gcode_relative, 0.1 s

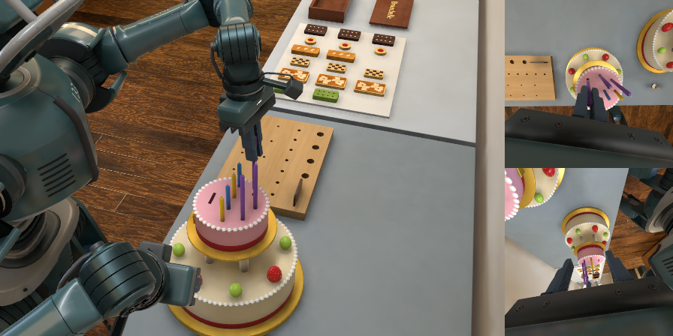R 379 -228 1193, 0 62 -79, -100 0 0, 60. L 436 76 1187, 13 -5 -99, -32 -95 0, 7. Base. Camera 586 -682 1822, -15 74 -66, 98 20 0

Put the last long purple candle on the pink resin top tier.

T2 G91 G1 X-0.4 Y0.0 Z-2.2 A0.0 B0.0 C0.0 S4.3
